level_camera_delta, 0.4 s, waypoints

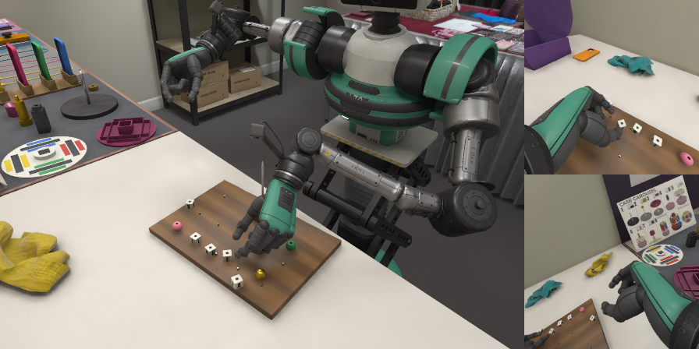R -181 341 799, 5 57 -82, -100 -1 -7, 18, tips 15 24 124, 15 70 125, 7 43 75, -10 40 66, -21 39 60. L -41 502 504, -65 76 -9, -13 0 99, 17, tips 16 -24 124, 15 -69 125, 6 -44 74, -10 -40 66, -21 -39 60. Camera 557, 0 57 82, 100 0 0

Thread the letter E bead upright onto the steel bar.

R500500500500500500501t500500500i500500500m500500500r500500500l501500500 L485518500500500500499t500500500i500501500m500500500r500500500l500500500
